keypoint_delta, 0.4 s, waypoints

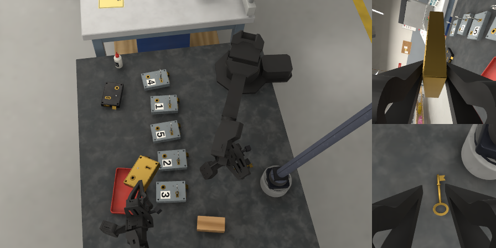R 220 1326 562, 47 85 25, 44 2 -90, 26. L -111 1188 418, -7 15 99, 23 96 -13, 20. Camera 1400, 2 89 46, 100 -2 0

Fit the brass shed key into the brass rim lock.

R510560491501498501503497502 L500500500497490501502510499
